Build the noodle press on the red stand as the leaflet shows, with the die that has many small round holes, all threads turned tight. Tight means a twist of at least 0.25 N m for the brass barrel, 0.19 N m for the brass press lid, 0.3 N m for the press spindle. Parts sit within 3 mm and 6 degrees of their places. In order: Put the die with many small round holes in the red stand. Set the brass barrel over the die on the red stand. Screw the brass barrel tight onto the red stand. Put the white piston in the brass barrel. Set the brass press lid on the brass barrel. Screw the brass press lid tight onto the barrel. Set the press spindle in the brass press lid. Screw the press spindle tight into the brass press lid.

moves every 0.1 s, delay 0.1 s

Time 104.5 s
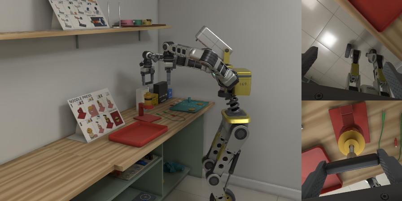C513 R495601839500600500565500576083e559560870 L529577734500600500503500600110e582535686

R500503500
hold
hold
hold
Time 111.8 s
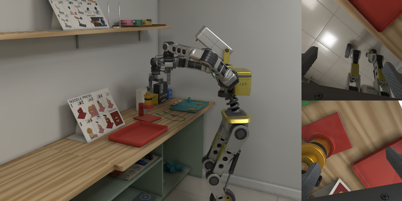C513 R509611820500600500563500423110e559563871 L529577734500600500503500600110e582535686

R471500515
R480501526
R491501532
R504501534
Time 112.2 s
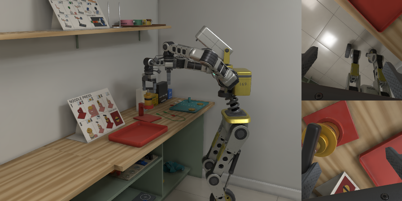C513 R497611824501600500564500423109e556564864 L529577734500600500503500600110e582535686

R517501529
R527500519
R533500507
R532500492
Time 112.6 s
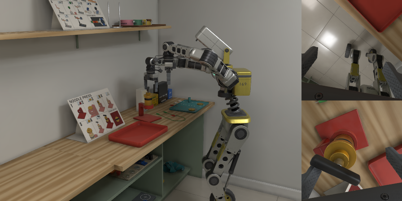C513 R503612836500600500564500423110e561564877 L529577734500600500503500600110e582535686

R526500480
R514500470
R503500466
R489501469
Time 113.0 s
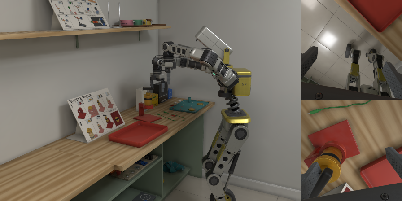C513 R513612829500600500563500423110e563564880 L529577734500600500503500600110e582535686

R478501475
R470501487
R467501500
R471501515
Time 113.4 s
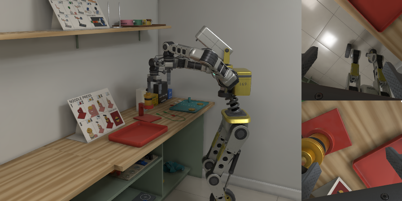C513 R506612819500600500563500423110e558564868 L529577734500600500503500600110e582535686

R478501525
R488501529
R498501528500500500494
R505500524
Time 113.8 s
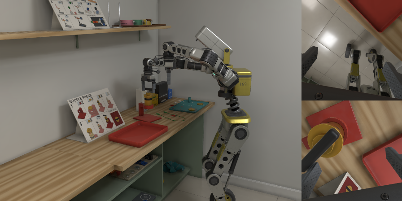C513 R496612827500600500564500423110e557565865 L529577734500600500503500600110e582535686

R506500519500500500476
R504500515
R500500512500500500473
R496500510
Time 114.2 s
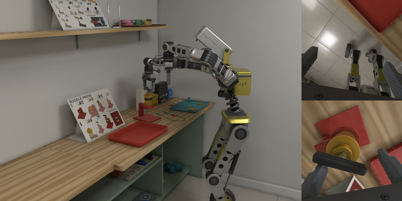C513 R498613836500600499564499423086e559565872 L529577734500600500503500600110e582535686

R493500506
R495500504
hold
hold
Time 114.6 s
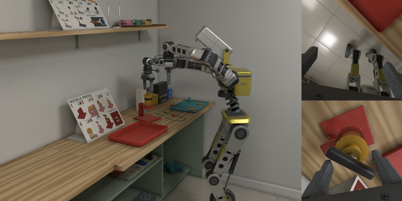C513 R495613839500600500564500423066e559565872 L529577734500600500503500600110e582535686

hold
R499500500500511500500
R499500500500522500500
R500500500501527500500
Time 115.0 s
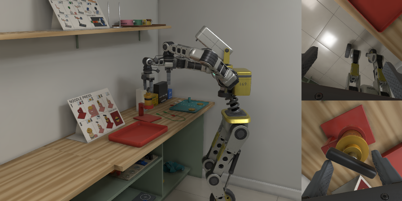C513 R495612839500600500555500416066e559565872 L529577734500600500503500600110e582535686

R500500499501527500500
R500500499500527500500e501496500
R499500500500526500500
R500500500500519500500
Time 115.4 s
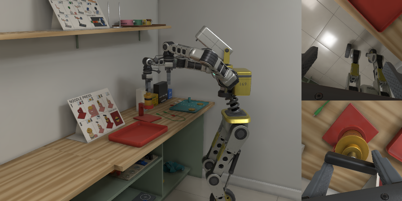C513 R495613839500600500518500402066e559564872 L529577734500600500503500600110e582535686

R500500500500513500500
R499500500500511500500
R499500500500510500500
R499500500500507500500
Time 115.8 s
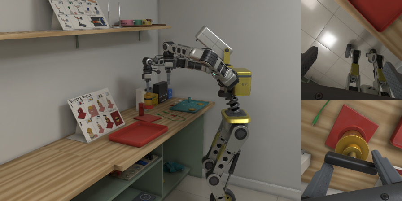C513 R495613839500600500499500400066e559564872 L529577734500600500503500600110e582535686

R499500500500505500500
R499500500500505500500
R499500500500505501500
R499500500500505501500
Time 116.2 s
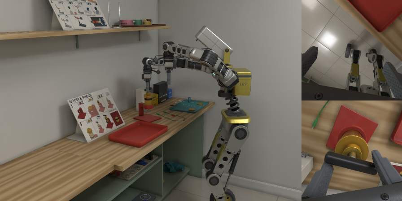C513 R495613839501600500493500400066e559564871 L529577734500600500503500600110e582535686

R499500500500504500500
R499500500500504500500
R499500500500505500500
R499500500500505500500
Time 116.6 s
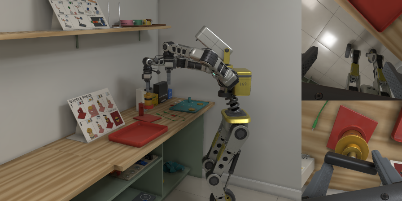C513 R495613839500600500489500401066e559564872 L529577734500600500503500600110e582535686

R499500500500505500500
R499500500500505500500
R499500500500505500500
R499500500500505500500
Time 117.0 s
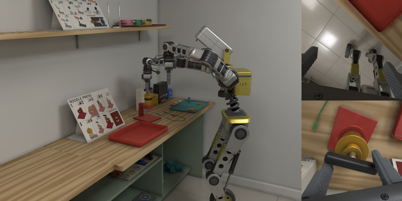C513 R495613839500600500484500401066e559564872 L529577734500600500503500600110e582535686

R499500500500505500500
R499500500500505500500
R499500500500505500500
R499500500500505500500
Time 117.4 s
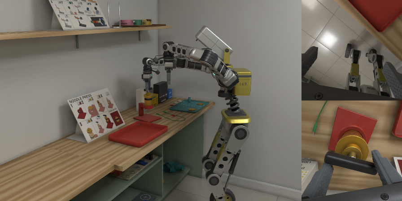C513 R495613839500600500479500402066e559564872 L529577734500600500503500600110e582535686

R500500500500500500500
hold
hold
hold
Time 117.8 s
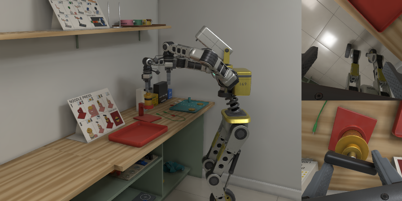C513 R495613839500600500479500402066e559564872 L529577734500600500503500600110e582535686

hold
R500500500500504500500
R500500500500507500500
R500500500500506500500
hold
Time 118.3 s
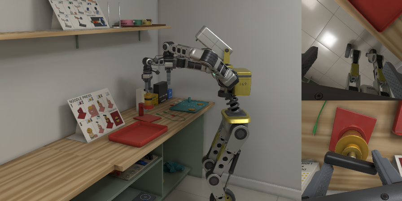C513 R495613839500600500475500403066e559564872 L529577734500600500503500600110e582535686

hold
R500491500500503500523
R501479500500503500540
R504464499500502500532
R509458498
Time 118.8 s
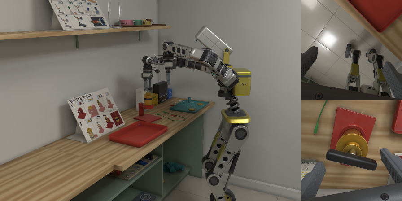C513 R495608839500600500474500404106e559562871 L529577734500600500503500600110e582535686

R517458496500501500500
R524463496
R522473497
R515483498
